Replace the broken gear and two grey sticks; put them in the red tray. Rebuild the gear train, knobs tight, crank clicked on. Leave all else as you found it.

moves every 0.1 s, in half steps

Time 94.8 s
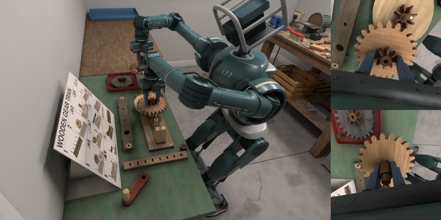C539 R473631503500600500586500551024e516590564 L491648440501600500586500550048e526586375

L500530500
L498528499
L498528499
L498518499
hold
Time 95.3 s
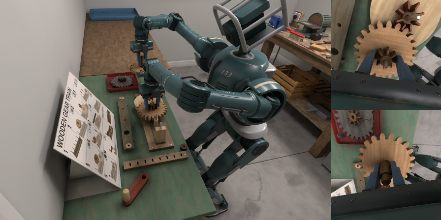C539 R473631503500600500586500551024e516590564 L491654440501600500586500550048e525589375

hold
hold
L498500499500500500516
hold
hold
L502500501
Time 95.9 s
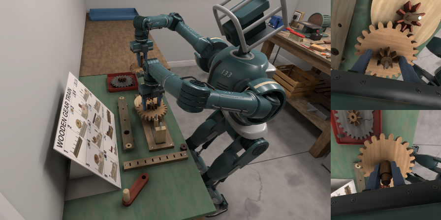C539 R473631503500600500586500551024e516590564 L491654440501600500586500551064e525589375

L502500501
hold
L500486500
L500460500
L498444489
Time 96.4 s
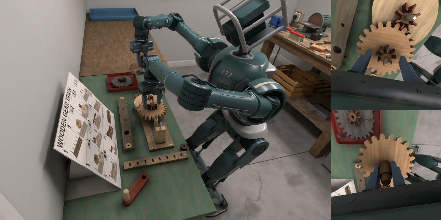C539 R473631503500600500586500551024e516590564 L491649440501600500586500550064e526588375

L494444468500502500500
R504498484 L490460439500506500500
R511498459500502500500 L484480409500508500500
R518496426 L483496388500510500500e536504424
R526496399500504500500 L480504378500510500500
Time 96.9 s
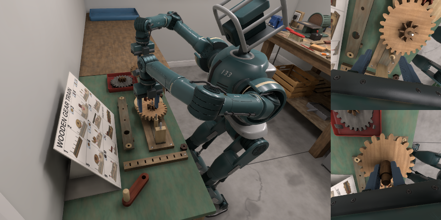C539 R476630492500600500587500550024e512587560 L488642419500600500589500545064e532586362

R530496383 L480508378499512502500
R532496377500504500500e459460415 L482514379500512500500
R532494376498504499500e462458405 L482520381500512500500
R532494377498504499500e468464401 L482530381498510499500
R532494377498504499500e472472396 L482540385497510501500
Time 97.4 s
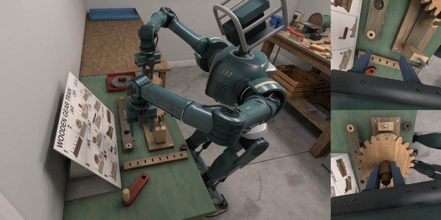C539 R485629460500600500589500546024e502577536 L483647388500600500594500535064e543591345

R530496377500504500500e478476390 L481544387500510500500
R532494377500504500500e486478386 L483546388500510500500
R532496377499504502500e492484387 L484546390500510500500
R530498383497504501500e499490391 L487540406499510502500
R526504394498504499500e504498400 L489530430497508501500
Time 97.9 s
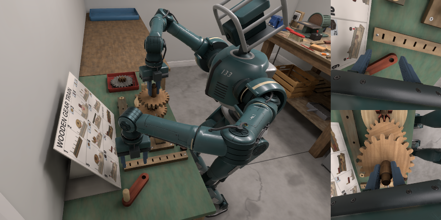C539 R494629428500600500590500543024e499572506 L480658360499600501596500527064e550599337

R520516420 L493518459
R513530454 L497508484
R504528482 L499500497500500500500
R499516496
hold
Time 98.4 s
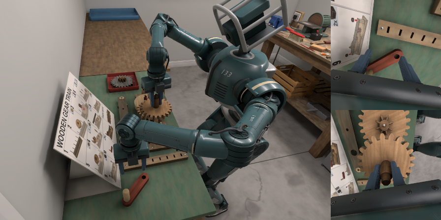C539 R496634419500600500591500542024e499575495 L479660357500600501597500526064e551601336

L500500500
hold
R501504503500502500500
R501518503
R501526503498502499500
R502524501
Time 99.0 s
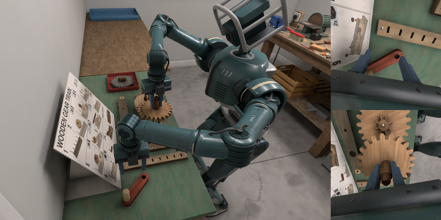C539 R496637420500600500591500542024e498576495 L479660357499600501597500526064e551601336

R500524500
R500528500
R500528500
R500524500
R500524500
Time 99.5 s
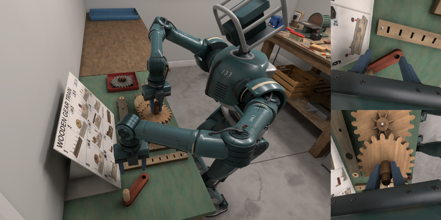C539 R497644420501600499591500541024e497579495 L479660357499600501597500526064e551601336

R500526500
R500520500
hold
hold
hold
R499500502500500500522
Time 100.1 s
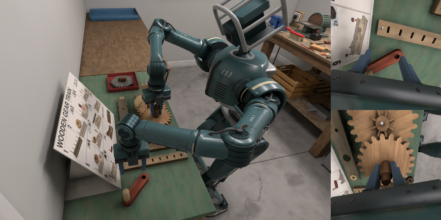C539 R497648420501600499591500541024e496580495 L479660357499600501597500526064e551601336

hold
R500500500
hold
hold
hold
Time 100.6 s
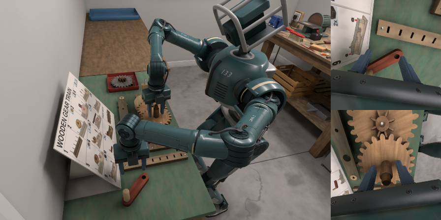C539 R497648420501600499591500541046e496580495 L479660357499600501597500526064e551601336

R500486500
R500462500
R500438500 L496500516500500500492
R502422501e519462505 L489500541
R501426509500496500497 L480498573
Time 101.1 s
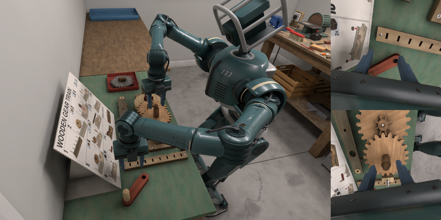C539 R497634420500600499591500541046e498576496 L477660363500600500597500526056e549601337

R501446522500488500500 L472498601
R501480543500476500500 L468498618
R501514566500462500500 L468498624
R502538588500450500500 L468498624e441492574
R504548601502440501500 L468500623e445492580
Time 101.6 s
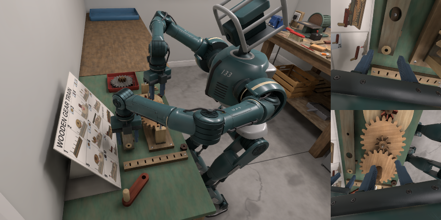C539 R497635436500600499573500568043e497576509 L469659393500600500597500526056e534599352

R505548608502436501500 L468500623
R507548609500436500500 L468500623
R505548608501438498500e511540606 L469502621
R505548608503436499500e520540603 L470504619
R505548608502436501500e530544605 L473502603
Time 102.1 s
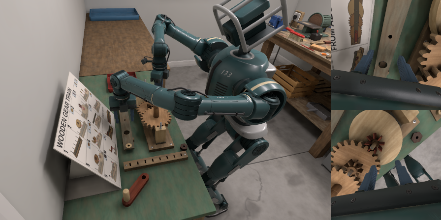C539 R498647464500600499524501597043e498586537 L460660425500600500597500526056e521601378

R507550611502436501500 L480502578
R507548605502438501500 L487502546
R505548593503444499500 L495502519
R504546572503458499500
R503546544500474500500
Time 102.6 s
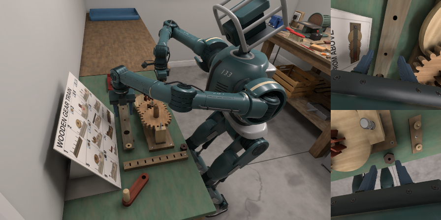C539 R499660488500600500477500597043e510600561 L458660433500600500597500526056e519602390

R501534520500488500500
R500516506
hold
hold
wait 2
R498524499 L499520502
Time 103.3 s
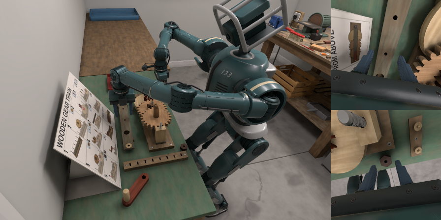C539 R499663489501600500474500597043e511602564 L458660433500600500597500526056e519602389

R498548499500498500500 L501542503500502500500
R500552500e494512498 L501548503
R502540501 L502536501
R502522501 L500518500
hold
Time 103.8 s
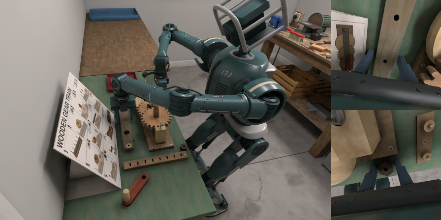C539 R499674490501600500473500596043e510605563 L458669433500600500597500525056e518607390

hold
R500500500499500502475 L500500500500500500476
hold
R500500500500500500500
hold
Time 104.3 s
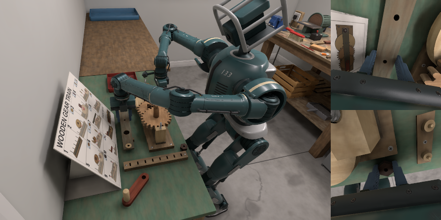C539 R499674490500600500473500596030e510605563 L458669433500600500597500525044e518607390

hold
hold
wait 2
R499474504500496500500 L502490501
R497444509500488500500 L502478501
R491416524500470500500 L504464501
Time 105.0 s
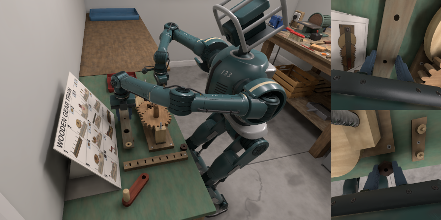C539 R499666491500600500467500594029e512604564 L458666433500600500597500525043e518606389

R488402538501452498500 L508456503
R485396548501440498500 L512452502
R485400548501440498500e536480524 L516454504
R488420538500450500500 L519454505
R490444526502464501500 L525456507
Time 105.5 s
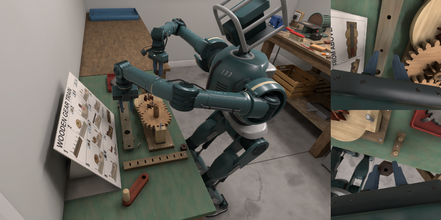C539 R495642502500600499427501569029e521599571 L462654435499600500597501525032e520599387

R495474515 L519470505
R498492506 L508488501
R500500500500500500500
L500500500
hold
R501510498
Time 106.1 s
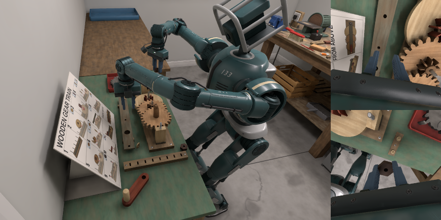C539 R494640503500600500424500565029e522599572 L464651435500600500597500525032e520596386

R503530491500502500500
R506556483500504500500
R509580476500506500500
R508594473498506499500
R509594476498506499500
